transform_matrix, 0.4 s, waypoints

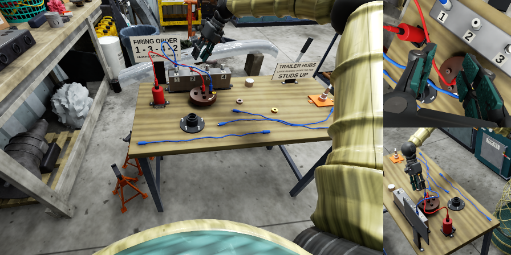R 944 -315 235, 12 45 -89, 15 -89 -43, 43. Base. Camera 128 -24 619, 66 -20 -72, -29 -96 0
matrix: 0.982 0.147 0.119 0.944 0.079 -0.890 0.449 -0.315 0.172 -0.432 -0.886 0.235; gripper: 0.043
base: 0.000 0.000 0.000

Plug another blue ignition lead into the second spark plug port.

matrix: 0.958 -0.263 0.118 0.898 -0.283 -0.785 0.551 -0.347 -0.052 -0.561 -0.826 0.242; gripper: 0.046
